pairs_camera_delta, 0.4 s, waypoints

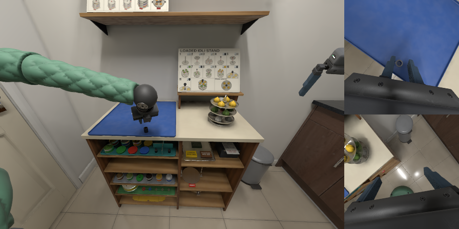R 469 -59 339, 16 67 72, 88 23 -41, 110. L -140 31 593, -21 46 86, 93 -19 33, 33. Base. Camera 397, 0 -87 -49

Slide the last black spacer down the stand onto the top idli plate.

R: position x=+1 y=+0 z=+1 | L: position x=-3 y=+41 z=+24 rotation rx=+0.4 ry=+0.2 rz=+0.5 | base forward=+0 left=+0 turn_left=+0.0
